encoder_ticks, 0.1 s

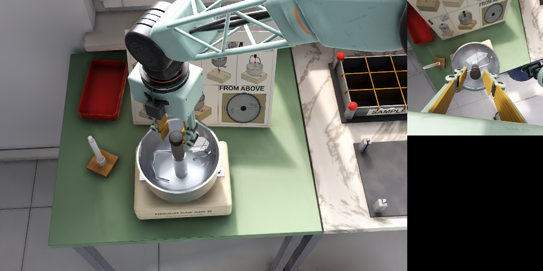R joints 35 30 100 0 49 -95, 643 -437 299, 0 0 -100, -87 50 0, 52. Torso joints 143. Base. Camera 594 63 1206, -1 -48 -88, -100 7 -2
2452,2394,3188,2048,2610,962,52,143,0,0,2048

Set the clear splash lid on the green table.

2452,2395,3187,2048,2612,962,12,143,0,0,2048
